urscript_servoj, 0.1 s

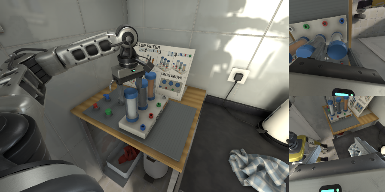R joints 60 60 -24 108 -56 89 -40, 387 -192 1177, 5 80 -59, 100 0 7, 110. L joints 81 76 -67 111 -86 105 -64, 380 361 1035, 0 0 -100, -99 16 0, 70. Torso joints 422. Base. Head 41 35. Camera 107 57 1312, 62 53 -58, 65 -76 0
servoj([1.0403, 1.0526, -0.4198, 1.8877, -0.9848, 1.5620, -0.6972]) # right
rq_move(0) # right
servoj([1.4207, 1.3196, -1.1653, 1.9357, -1.5093, 1.8276, -1.1104]) # left
rq_move(92) # left
set_torso([0.422])
set_base([0.000, 0.000, 0.0000])
set_head([0.7074, 0.6168])

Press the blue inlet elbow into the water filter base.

servoj([1.4306, 1.3123, -1.1459, 1.9283, -1.4987, 1.8542, -0.7064]) # left
set_base([0.000, 0.000, 0.0003])
